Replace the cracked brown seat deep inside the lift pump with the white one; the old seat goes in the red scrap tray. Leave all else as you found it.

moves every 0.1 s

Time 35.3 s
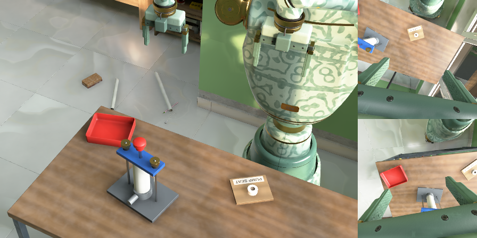C544 R494753589500600499594500466110e509679658 L565713515499600500594501467110e630681537

hold
B500498498
B501491492
R499500501 B502482483
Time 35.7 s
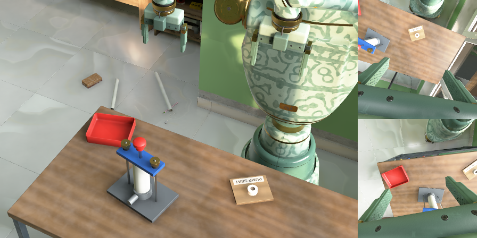C544 R492753591500600500593500464110e508679659 L562713515498600501594502466110e627681537

B503474475
L496500502 B503466468
B503460462
B503454457
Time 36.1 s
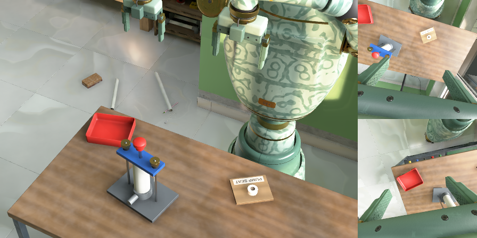C544 R474753608500600500589500455110e499679672 L536713525499600501590501456110e606681540

B503452454
B504450453
B504450453
B503452455
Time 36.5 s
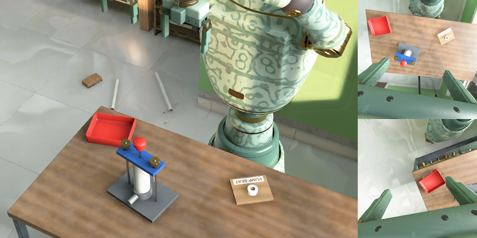C544 R453753634500600499582500443110e487679693 L502713543499600501583501444110e575681547

B503456458
B503460462
B503467469
B502474476
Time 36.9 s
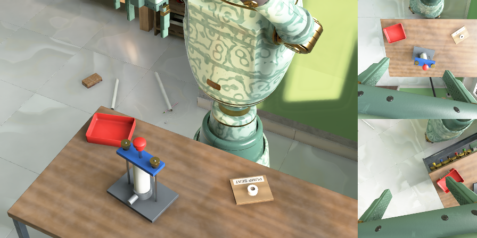C544 R441753654500600499576500435110e480679712 L482713559499600501577501436110e551681557

B502482483
B501491491
hold
hold
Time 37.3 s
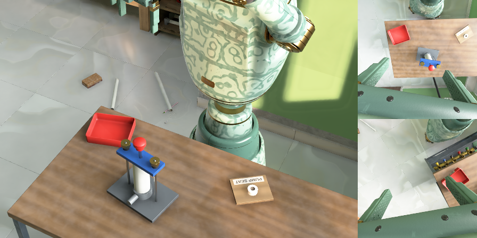C544 R438753660500600499574500433110e479679717 L475713564499600501575501434110e544681560

R502499499
hold
hold
hold
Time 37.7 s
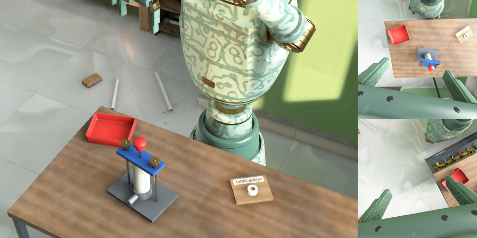C544 R438753660500600499574500433110e479679717 L475713564499600501575501434110e544681560

hold
hold
hold
hold
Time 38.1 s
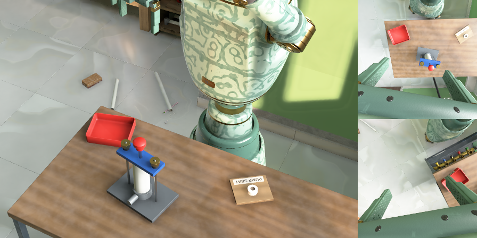C544 R438753660500600499574500433110e479679717 L476713564499600501575501434110e544681560

R500503500e499504500 L500504500e499504498
R500511499e498512499 L500512499e498512495
R500519499e499520499 L499519498e498520492
R499522499e500523499 L499522499e499522491
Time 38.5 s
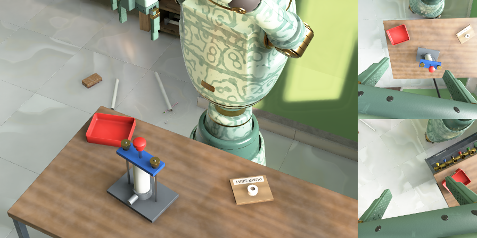C544 R438759660500600500574500433110e478684717 L475719563499600501575501434110e544686558

R500520500e502522499 L501520500e500520492
R502515501e504519499 L502515502e500517494
R502507502e504511500 L502506502e500509497
L502500502
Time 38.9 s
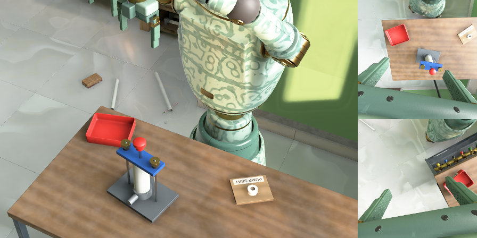C544 R438765660500600500574500433110e480692717 L475724563499600501575501434110e544693555

hold
hold
hold
L498510493500499500460
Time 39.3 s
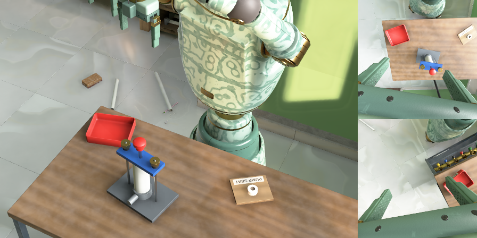C544 R438765660500600500574500433110e479692717 L475725563499600501575501434107e544693555

L497520487500497500460
L494531480500497500460
L492539475500497500467
L492544473500497500500
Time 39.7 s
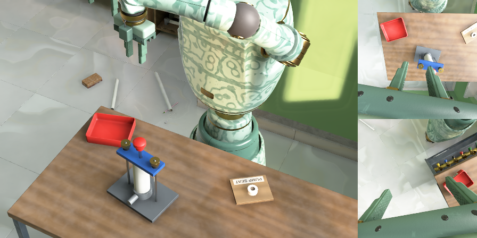C544 R438765660500600499574500433110e479692717 L472740554500600501578501437037e543699547

L492544473500498500500
L492544472500498500500
L491544471499498500500
L491544472499498500500
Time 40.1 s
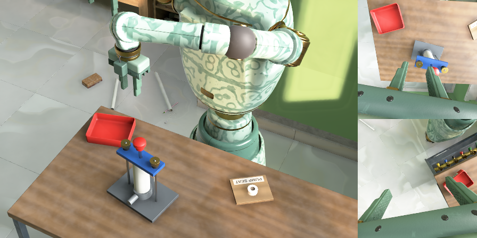C544 R438765660500600499574500433110e479692717 L469759542500600500580500440037e541709538

L491544473500497500500
L492543473500497500500
L493540475500497500500
L494531480499497501500
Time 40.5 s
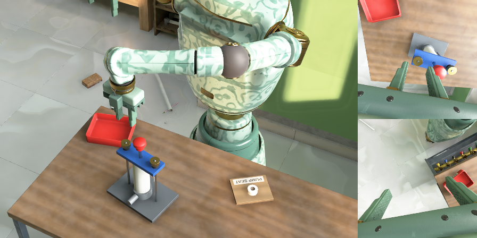C544 R438765660500600500574500433110e479692717 L465778531501600501583500444037e537721534

L496520487499498501500
L498509494
L500503498500499500500
hold
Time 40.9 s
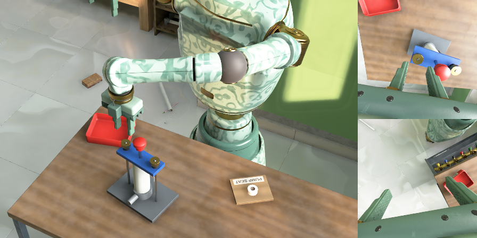C544 R438765660500600500574500433110e479692717 L464782528500600500584500445037e536725533

hold
L500499501
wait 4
L501499501
hold
hold
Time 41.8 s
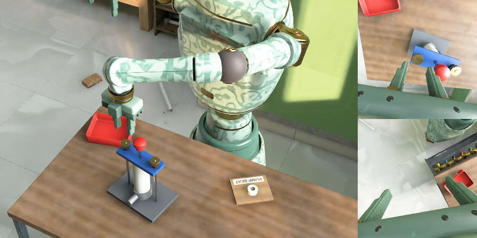C544 R438765660500600500574500433110e479692717 L464781528500600500584500445037e536725533

hold
L500509498500502500500
L500520497500503500500
L500528498500505500500
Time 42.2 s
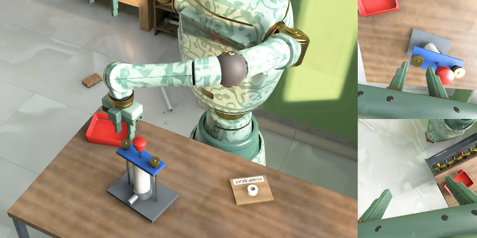C544 R438765660500600500574500433110e479692717 L464787528500600500582500443037e536727532

L501530499499506500500
L501525500499504501500
L500517501500502501500
L500508500
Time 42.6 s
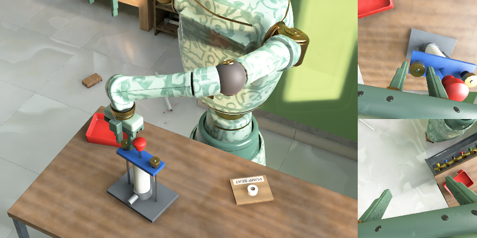C544 R438765660500600500574500433110e479692717 L464797527500600500578500438037e536732530

L500503500
hold
hold
hold
L501499501500500500485
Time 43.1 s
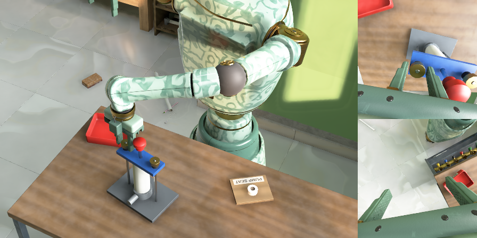C544 R438765660500600500574500433110e479692717 L464797527500600500578500438034e536733530

hold
hold
hold
L501499500500488500492
L501499500500467500500
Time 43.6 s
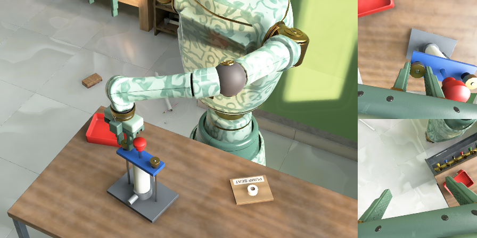C544 R438765660500600500574500433110e479692717 L464797527500600500580500440028e536733530

L501499500500451500500
L501499500500446500500
L501499500500446500500
L501499501500447500500
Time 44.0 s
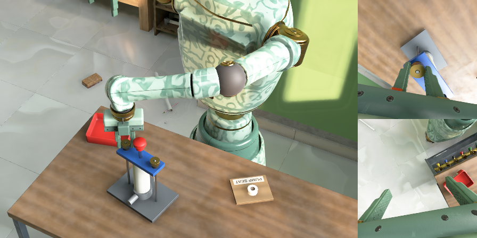C544 R438765660500600500574500433110e479692717 L464797527500600499600500506028e536733530

L501499501500447501500
L501499501500447501500
L501499501500446501500
L501499501500446501500
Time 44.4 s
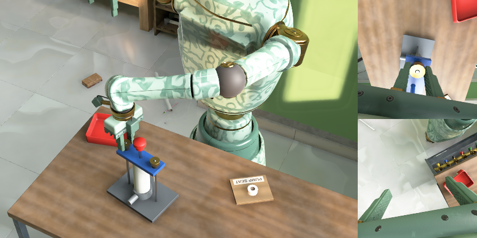C544 R438765660500600500574500433110e479692717 L464797527501600500557500582028e536734529

L501499501500446501500
L501499501500446501500
L501499501500446501500
L500499501500447501500
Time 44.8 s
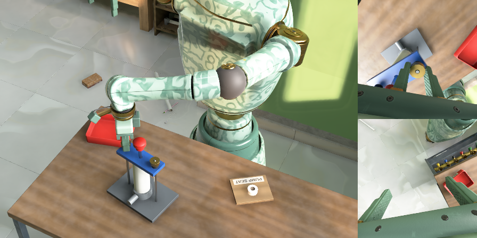C544 R438765660500600500574500433110e479692717 L464797528500600500480500598028e536735529

L500499501500447500500
L500499501500447500500
L500499501500447501500
L500499501500447501500
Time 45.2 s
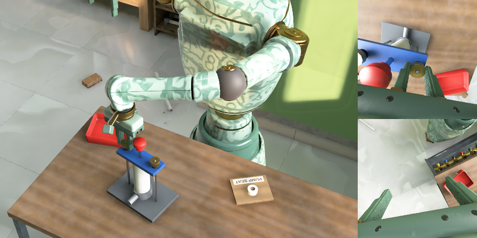C544 R438765660500600500574500433110e479692717 L464797528500600499416501554028e536736529

L500499501500446501500
L500499501501446501500
L500499501501446501500
L500499501500447501500e501506498
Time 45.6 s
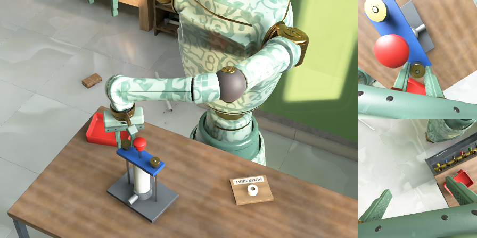C544 R438765660500600500574500433110e479692717 L464797528500600500401500486028e536737529

L500499501500447501500
L500499501500446501500
L500499500500446501500
L500499500500446501500
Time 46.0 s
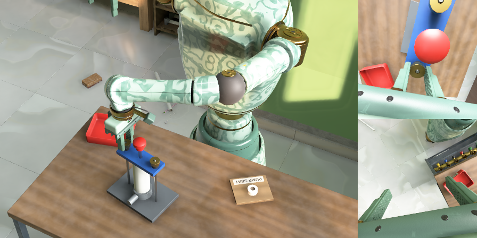C544 R438765660500600500574500433110e479692717 L464797528501600500450500413028e536740528

L500499500500459501500
L500499500500480501500
L500499501500495501500
hold
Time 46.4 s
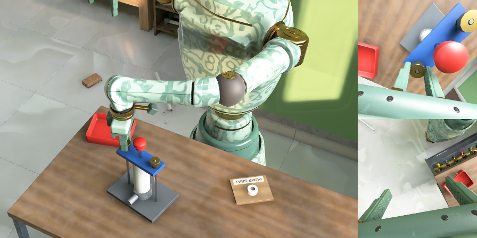C544 R438765660500600500574500433110e479692717 L464797528500600500486500401028e536741528

hold
L500499501500500501510
L500499500500500501507
hold
